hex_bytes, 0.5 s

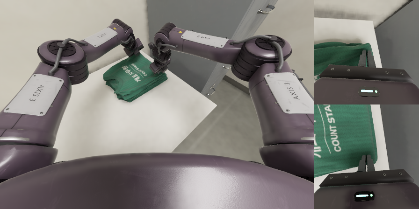R 12 466 534, -4 89 46, 78 -26 57, 4. L -132 453 696, 10 78 62, 84 -40 36, 4. Base. Head 0 58. Camera 549, 0 85 52, 100 0 0

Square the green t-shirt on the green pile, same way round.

7B485E8C6800800800F017A582F94D8048077F6F02800800800800800
